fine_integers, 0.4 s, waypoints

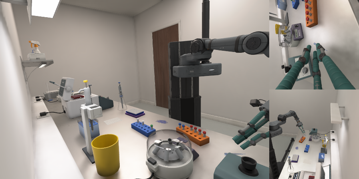R 610 -20 53, -5 -76 -65, -84 38 -39, 22. Base. Camera 1089 -376 364, -98 -4 -17, -3 100 -8
61026,-2034,5278,11755,-22221,9897,2199,0,0,0

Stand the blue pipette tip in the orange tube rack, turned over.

60809,-3319,5404,9377,-25749,5591,2200,1,-3,-3
